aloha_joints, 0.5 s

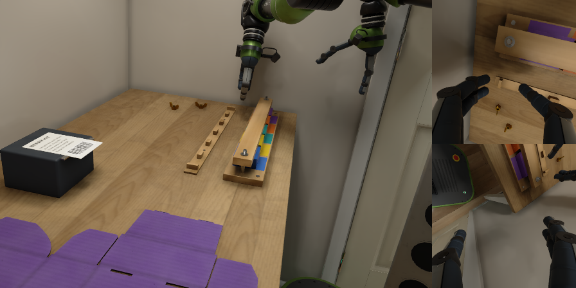R joints 2 -42 136 -1 -110 -2, 231 -226 161, 41 0 -91, 91 0 41, 126, tips 0 -75 146, 12 74 147, -12 74 147. L joints -41 25 59 -12 -111 -18, 471 -95 79, 14 -12 -98, -51 84 -18, 49, tips 0 34 146, 12 -32 147, -12 -33 147. Torso joints 770. Base. Camera -105 880 373, 52 -76 -39, -80 -59 9
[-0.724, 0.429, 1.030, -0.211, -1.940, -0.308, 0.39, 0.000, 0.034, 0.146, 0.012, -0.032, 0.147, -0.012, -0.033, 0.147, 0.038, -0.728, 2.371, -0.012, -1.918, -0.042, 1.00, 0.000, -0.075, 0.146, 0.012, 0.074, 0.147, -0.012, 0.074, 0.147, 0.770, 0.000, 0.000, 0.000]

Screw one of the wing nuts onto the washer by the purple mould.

[-0.590, 0.450, 1.002, 0.173, -1.913, 0.376, 0.23, 0.000, 0.023, 0.145, 0.012, -0.022, 0.146, -0.012, -0.023, 0.146, 0.038, -0.728, 2.371, -0.011, -1.918, -0.042, 1.00, 0.000, -0.075, 0.146, 0.012, 0.074, 0.147, -0.012, 0.074, 0.147, 0.770, 0.000, 0.000, 0.000]
